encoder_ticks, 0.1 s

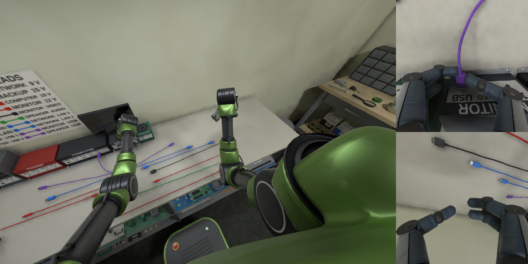R joints 16 24 118 -21 -103 -134, 582 -380 1046, 27 12 -95, -38 92 1, 19, tips 0 -19 130, 12 17 131, -12 17 131. L joints -11 43 56 -40 -94 -92, 721 169 880, 7 -2 -100, 16 99 -1, 8, tips 0 12 127, 12 -13 130, -12 -13 130. Torso joints 600. Base. Head -24 50. Camera 101 -33 1601, 59 -26 -77, -41 -91 0
2232,2322,3386,1804,881,519,19,0,-19,130,12,17,131,-12,17,131,1925,2532,2684,1594,973,1006,8,0,12,127,12,-13,130,-12,-13,130,600,0,0,2048,1774,2618

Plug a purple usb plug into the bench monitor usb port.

2231,2324,3381,1803,883,520,19,0,-19,130,12,18,131,-12,17,131,1927,2559,2636,1596,992,1020,0,0,1,120,12,-3,125,-12,-2,124,600,0,0,2048,1774,2618
